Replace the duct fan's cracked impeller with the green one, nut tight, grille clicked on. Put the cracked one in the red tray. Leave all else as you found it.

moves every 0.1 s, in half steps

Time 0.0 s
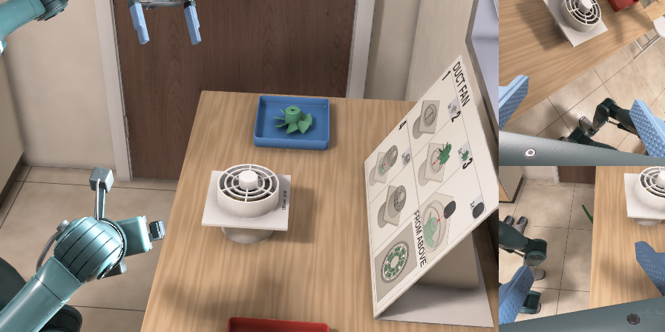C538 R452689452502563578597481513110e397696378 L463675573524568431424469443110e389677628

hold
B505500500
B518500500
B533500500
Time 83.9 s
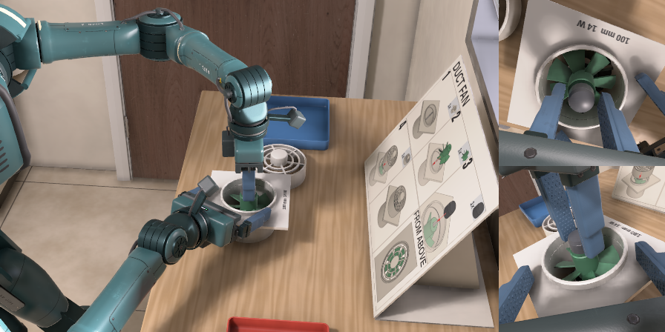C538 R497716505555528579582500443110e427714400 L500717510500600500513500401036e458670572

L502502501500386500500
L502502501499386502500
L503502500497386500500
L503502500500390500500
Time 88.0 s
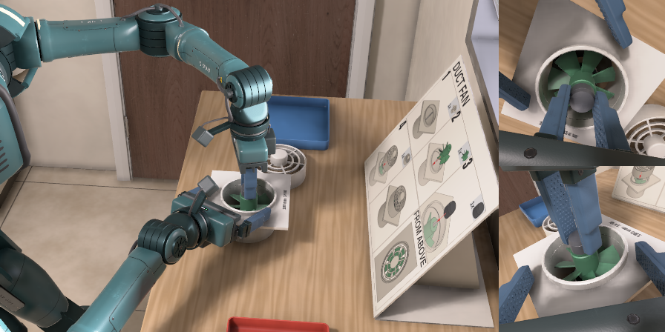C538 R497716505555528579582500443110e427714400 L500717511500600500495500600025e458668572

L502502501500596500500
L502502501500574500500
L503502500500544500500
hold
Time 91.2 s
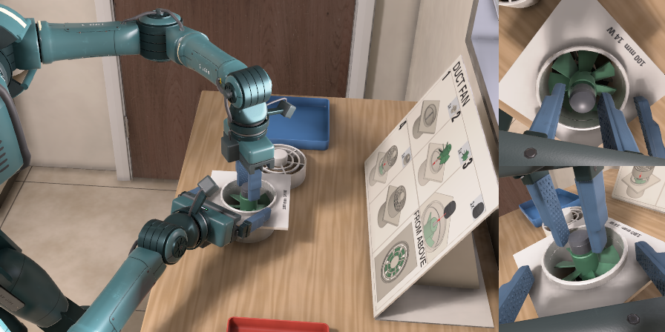C538 R497716505555528579582500443110e427714400 L500717511500600500551500414036e458671572

L503502500499386502500
L503502500499386502500
L503502500500396500500
L503502500500414500500
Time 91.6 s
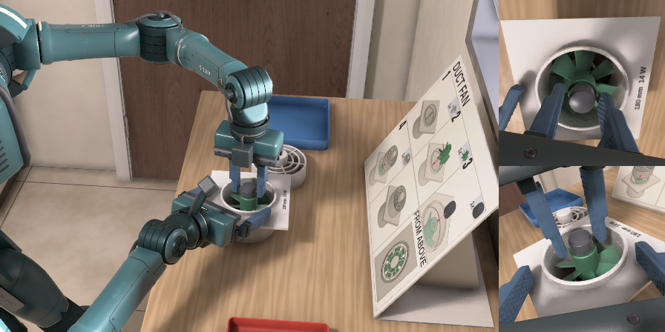C538 R497716505555528579582500443110e427714400 L500717511500600500597500475036e458672572

L503502500500442500500
L502502501500472500500
hold
hold
hold
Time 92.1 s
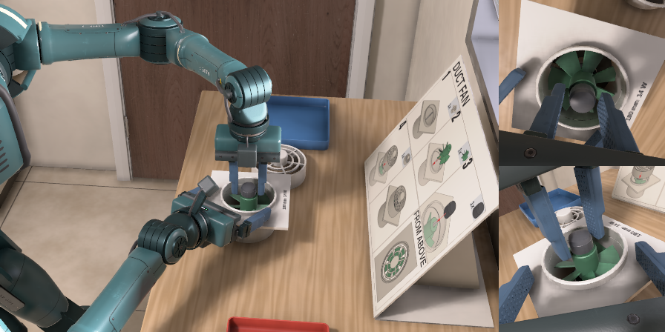C538 R497716505555528579582500443110e427714400 L500717511500600500600500494036e458672572

L503502500500502500464
hold
hold
hold
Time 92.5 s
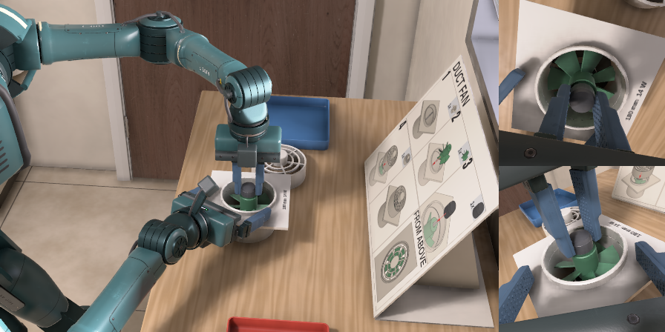C538 R497716505555528579582500443110e427714400 L500717511500600500600500493026e458672572

L502502501499516502500
L503502500499546502500
L503502500502576501500
L503502500502598501500
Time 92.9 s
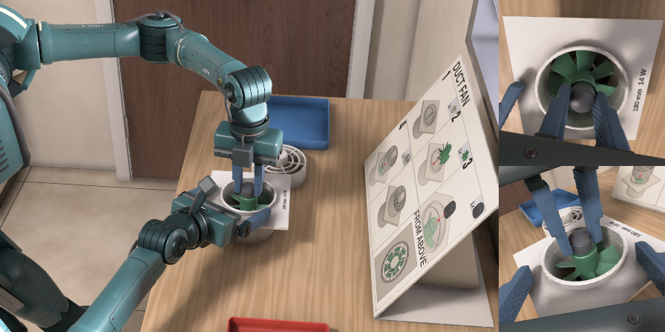C538 R497716505555528579582500443110e427714400 L500717511500600500593500464025e458672572

L502502501502612501500
L502502501502614501500
L502502501502614501500
L503502500502614501500
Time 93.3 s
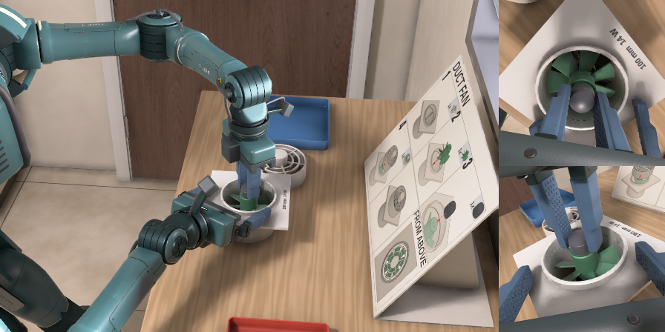C538 R497716505555528579582500443110e427714400 L500717511500600500538500408025e458671572

L503502500502616501500
L503502500503616500500
L503502500503616500500
L503502500503614500500
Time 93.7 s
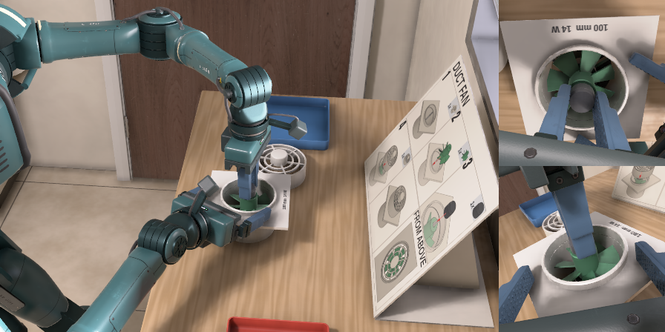C538 R497716505555528579582500443110e427714400 L500717511500600499457500410025e458670573

L503502500503614500500
L503502500503616500500
L503502500503616500500
L503502500501614498500
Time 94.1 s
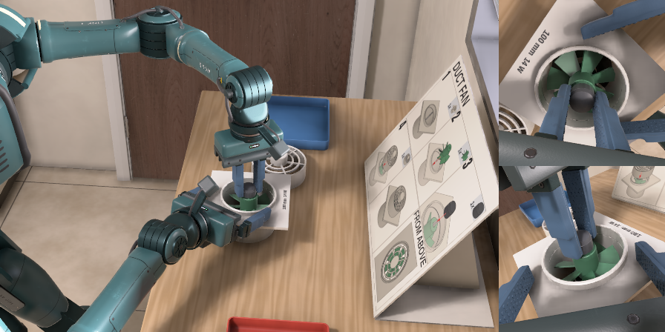C538 R497716505555528579582500443110e427714400 L500717511500600500404500472025e458669572

L503502500501614498500
L503502500501614498500
L503502500501616498500
L503502500500614500500
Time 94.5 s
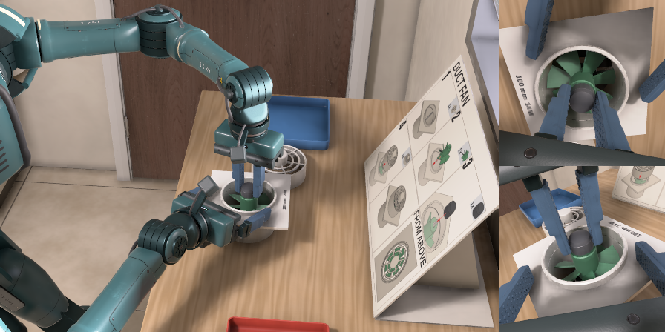C538 R497716505555528579582500443110e427714400 L500717511500600500414500552025e458669572

L503502500500616500500
L503502500500616500500
L503502500500614500500
L503502500500614500500
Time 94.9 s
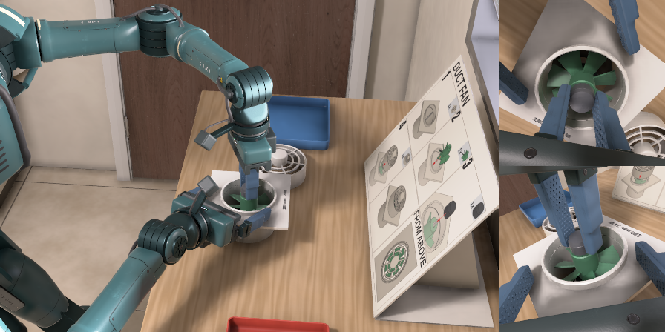C538 R497716505555528579582500443110e427714400 L500717511500600500481500598025e458668572

L503502500500606500500
L502502501500592500500
L502502501500564500500
L503502500500530500500
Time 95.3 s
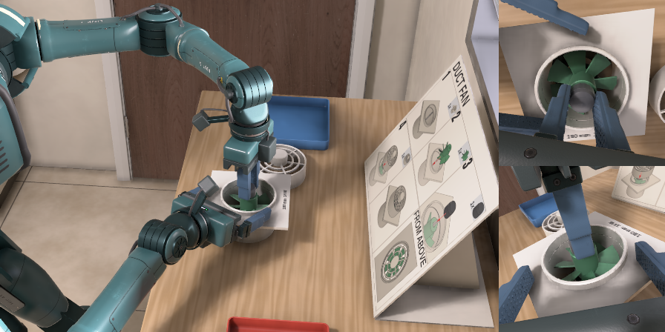C538 R497716505555528579582500443110e427714400 L500718511500600500545500589025e458668573

L503502500500508500500
hold
hold
L502502501500500500511
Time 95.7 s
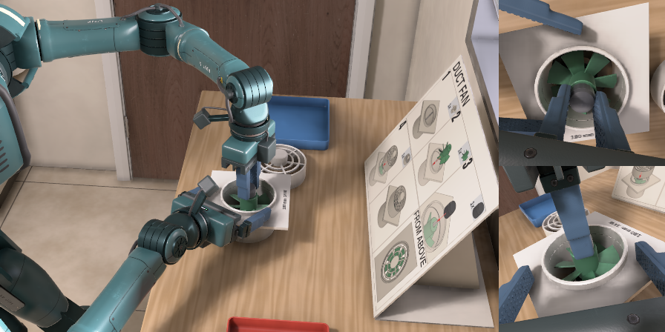C538 R497716505555528579582500443110e427714400 L500718511500600500548500588025e458668572

hold
hold
L503502500
L503502500500484500500
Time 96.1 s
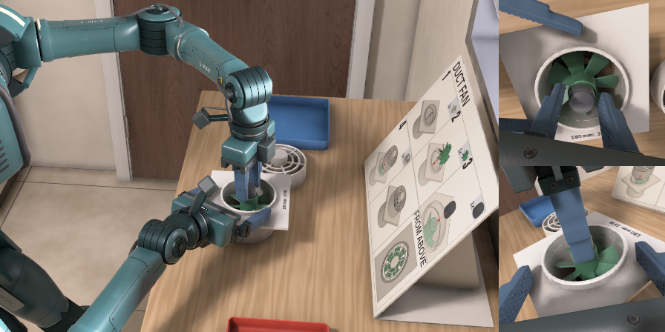C538 R497716505555528579582500443110e427714400 L500717511500600500547500588036e458668573

L503502500500454500500
L503502500500424500500
L503502500500400500500
L503502500500388500500
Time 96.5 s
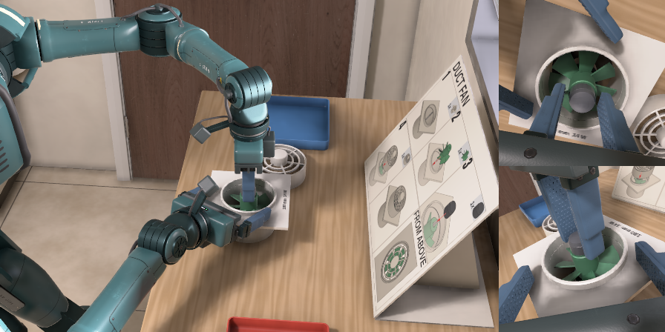C538 R497716505555528579582500443110e427714400 L500717510500600500490500599036e458668572

L502502501500386500500
L502502501499386502500
L502502501497386500500
L503504500500386500500
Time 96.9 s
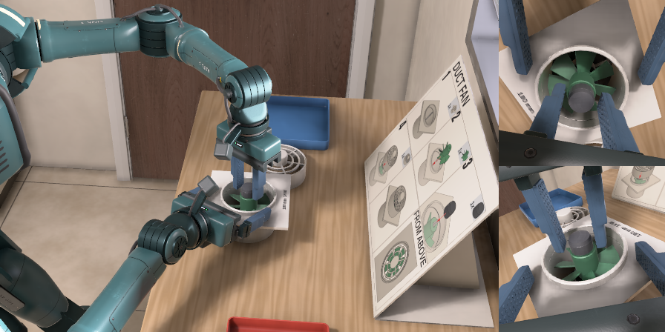C538 R497716505555528579582500443110e427714400 L500717511500600500420501560036e458669573

L503504500500386500500
L503502500500384500500
L502502501498386499500
L503502500499386502500
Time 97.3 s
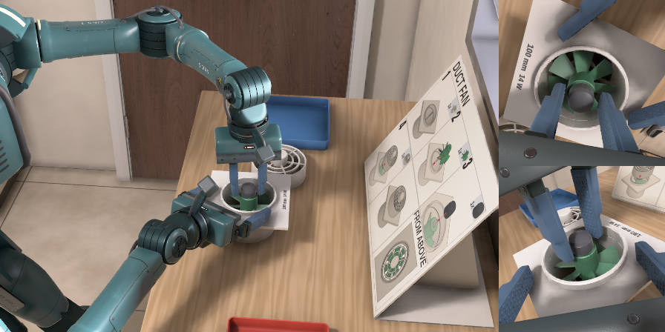C538 R497716505555528579582500443110e427714400 L499718511501600500402501481036e458669573

L503502500499386502500
L503502500500384500500
L503502500500386500500
L503502500500386500500
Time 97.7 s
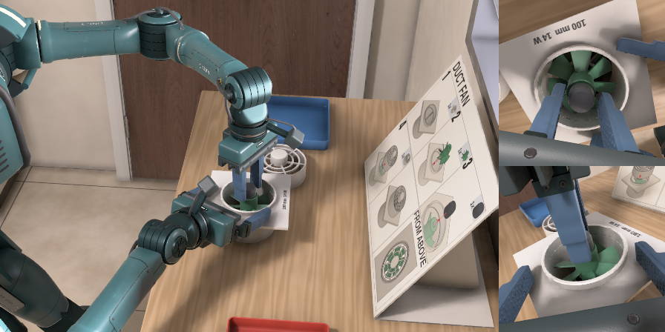C538 R497716505555528579582500443110e427714400 L500718510500600500448500414036e458670572

L503502500500384500500
L502502501500384500500
L502502501500386500500
L502502501500388500500
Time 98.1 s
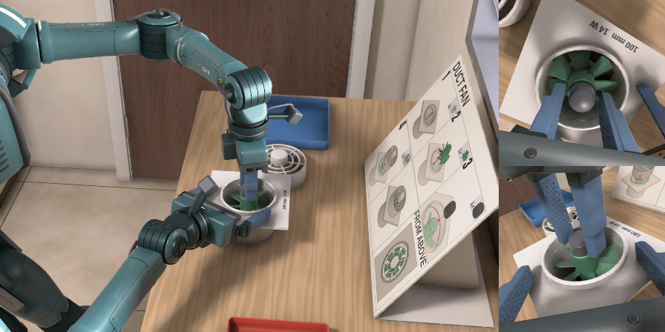C538 R497716505555528579582500443110e427714400 L500717511500600500529500404036e458670572

L503502500500386500500
L503502500498384499500
L503502500498384499500
L503502500499394502500
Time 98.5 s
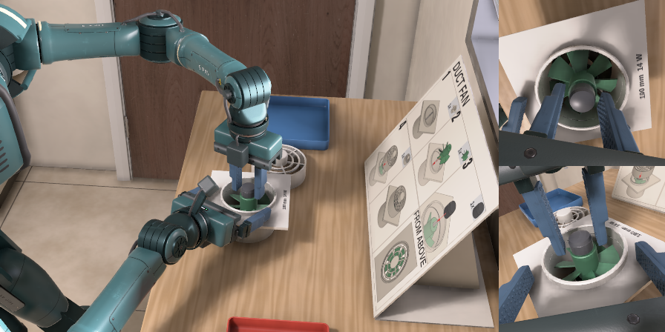C538 R497716505555528579582500443110e427714400 L500717511501600500590500457036e458671572

L503502500499408502500
L503502500500436500500
L502502501500470500500
hold
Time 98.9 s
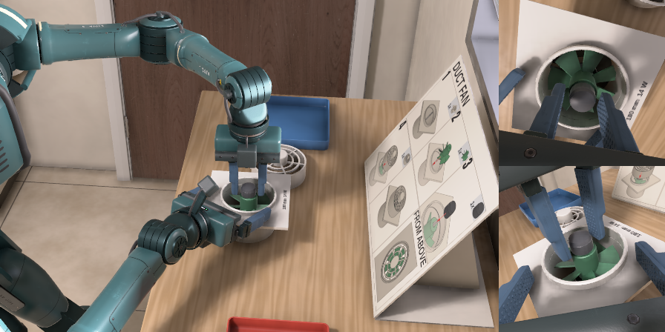C538 R497716505555528579582500443110e427714400 L500717510500600500600500494036e458672572

hold
hold
L504502501500500500464
hold
hold
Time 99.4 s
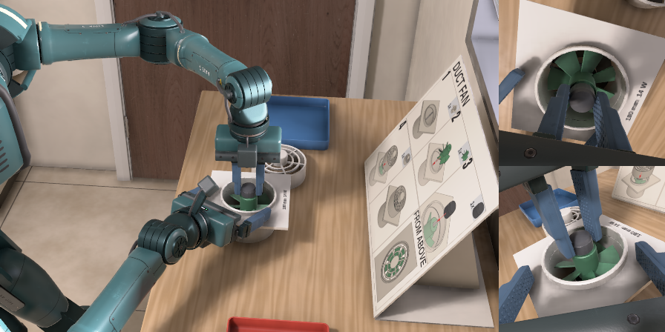C538 R497716505555528579582500443110e427714400 L500717511500600500600500494027e458672572

hold
L502502501500516500500
L502502501500544500500
L503502500502574501500
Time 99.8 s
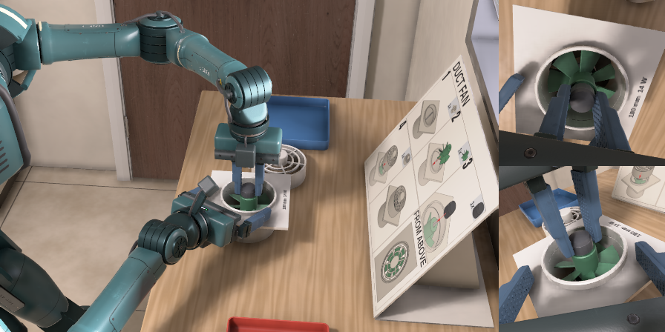C538 R497716505555528579582500443110e427714400 L500717511500600500598500480026e458672572

L503502500502596501500
L503502500502608501500
L502502501502610501500
L502502501502612501500
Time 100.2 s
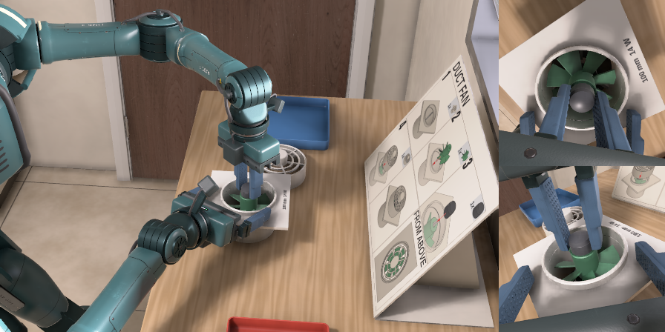C538 R497716505555528579582500443110e427714400 L500717511500600500558500419026e458671572

L502502501502612501500
L503502500502612501500
L503502500503614500500
L503502500503614500500
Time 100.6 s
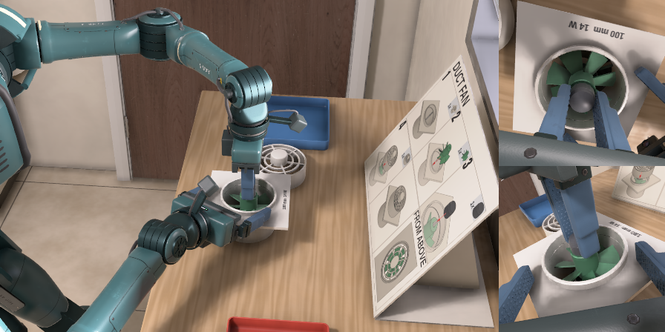C538 R497716505555528579582500443110e427714400 L500718511500600499480499402026e458670573

L503502500503614500500
L503502500503612500500
L503502500503612500500
L503502500501614498500
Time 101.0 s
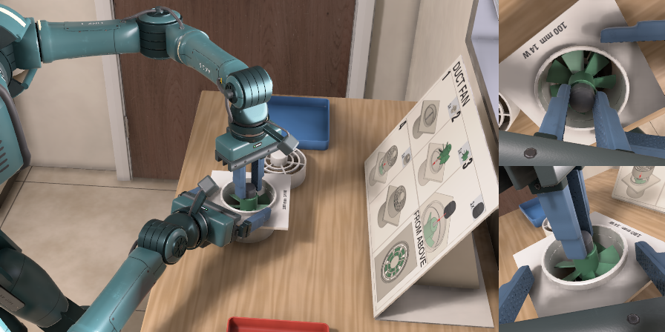C538 R497716505555528579582500443110e427714400 L500718511500600500415500448026e458670572

L503502500501612498500
L503502500501612498500
L503502500501612498500
L503502500501614498500
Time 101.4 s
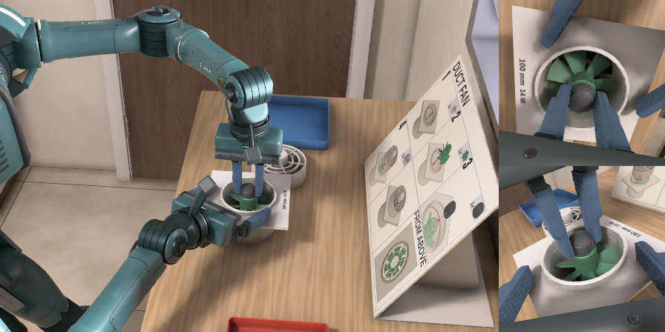C538 R497716505555528579582500443110e427714400 L500718511500600500403500526026e458669572

L503502500501614498500
L503502500501614498500
L503502500500612500500
L503502500500606500500
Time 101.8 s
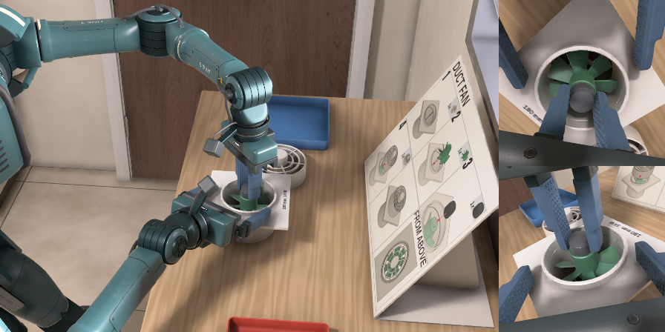C538 R497716505555528579582500443110e427714400 L500718511500600500454500589026e458668572

L503502500500596500500
L503502500500584500500
L503502500500572500500
L503502500500562500500
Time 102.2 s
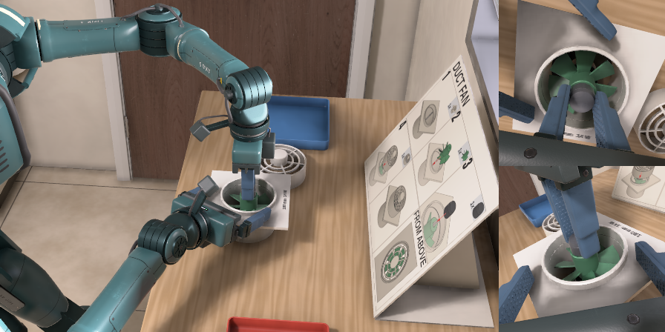C538 R497716505555528579582500443110e427714400 L500718511500600500514500599026e458668572

L503502500500554500500
L502502501500548500500
L502502501500544500500
L502502501500534500500
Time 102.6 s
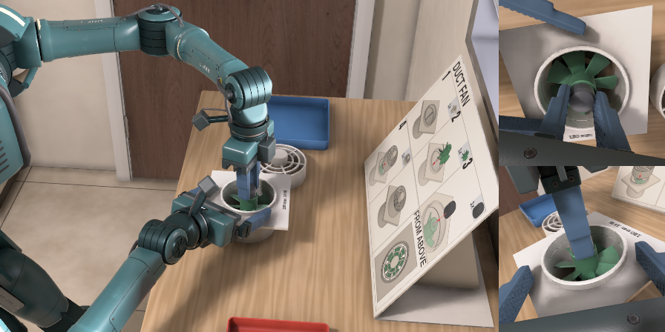C538 R497716505555528579582500443110e427714400 L500718511500600500548500588026e458668573

L503502500502522501500
L503502500502514501500
L503502500500512500500
L502502501500512500500
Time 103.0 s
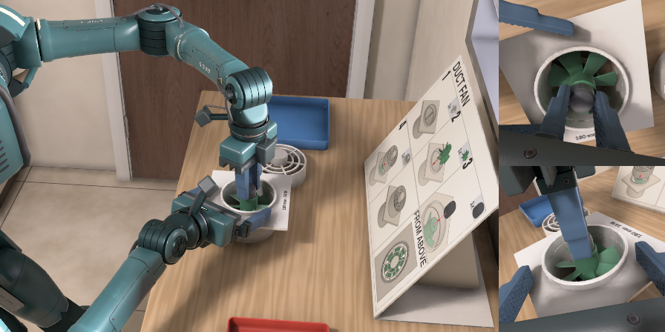C538 R497716505555528579582500443110e427714400 L500718511500600500558500582026e458668572

L502502501500512500500
hold
L503502500500504500500
hold
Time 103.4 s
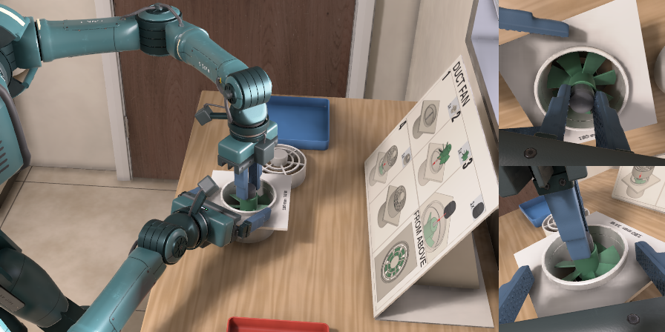C538 R497716505555528579582500443110e427714400 L500718511500600500562500579025e458668573

hold
L503502500500510500500
L503502500500518500500
L503502500500522500500
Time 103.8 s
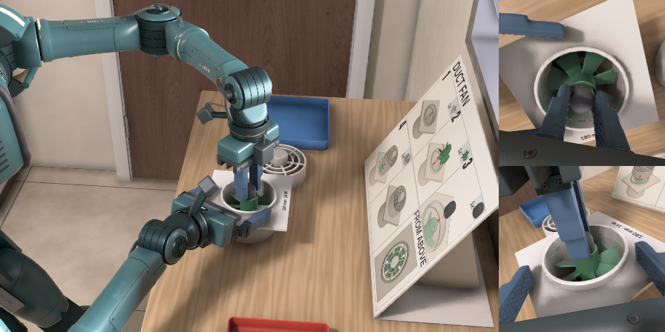C538 R497716505555528579582500443110e427714400 L500718510500600500568500574025e458668573

L502502501502520501500
L502502501502518501500
L502502501502514501500
L502502501500510500500
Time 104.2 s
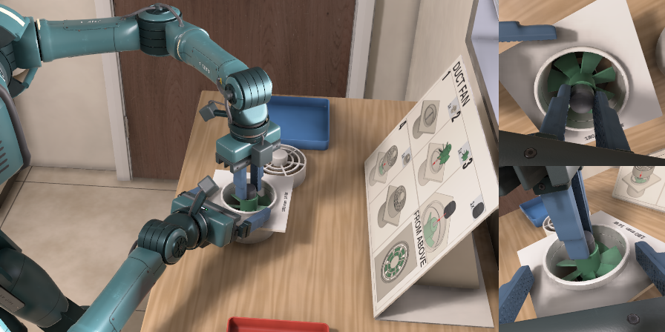C538 R496717505554528579582500443110e427714400 L500718510500600500575500567025e458668572

hold
hold
L502502501500504500529
hold
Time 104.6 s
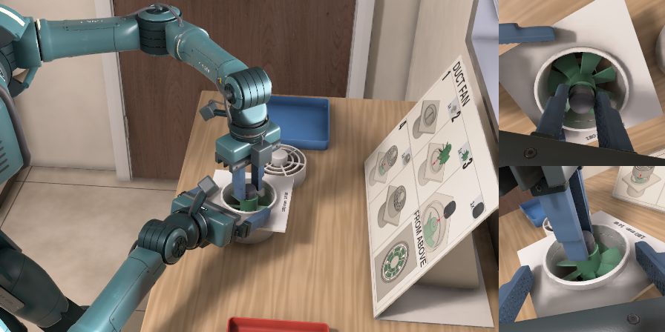C538 R496717505554528579582500443110e427714400 L500718510500600500576500565034e458668573

hold
hold
hold
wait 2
R504522495e504492498 L503490500
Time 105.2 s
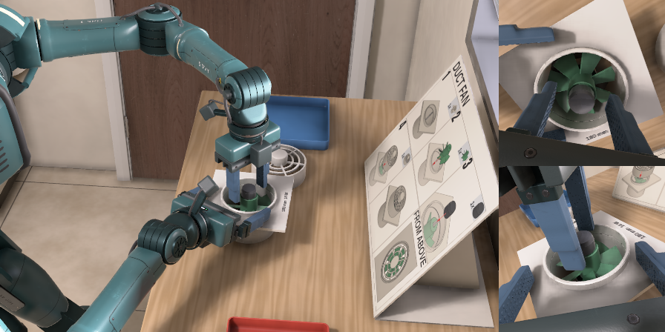C538 R496717505554528579582500443110e427714400 L500718511501600500576500565054e458668573

R504510495e508488499 L502476501500496503500
R502490494e511484495 L502464501500476503500
R500470493e512482494 L502460504502454504500
R492450484494504505500e511476491 L503464510501432506500
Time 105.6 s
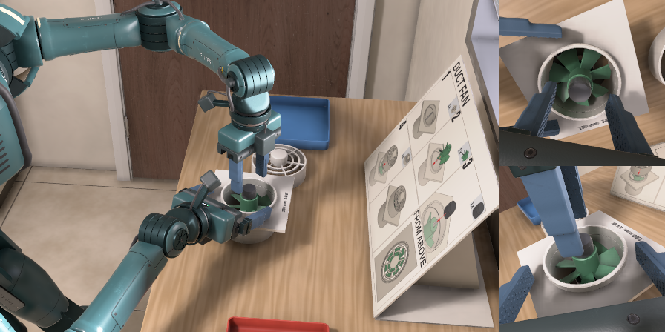C538 R497714504554532578582500443110e428711399 L500711511499600501564500577054e458664572

R480450473489510512500e511472485 L504472518500416507500
R470464463484514518500 L507484527497410508500
R466480455479516522500 L511492533493408507500
R464490451477518525500 L515498538490408507500
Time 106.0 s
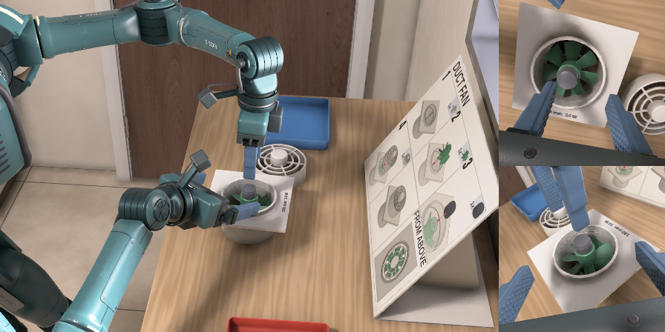C538 R491706497556546569576503436110e430705395 L502707516494600496506504600054e457663575

R460494449476520527500 L515500541490408507500
R457496447477520528500 L515500541490408507500
R456496445478518526500 L518500540491408506500
R454496447478518526500 L518500540491410506500
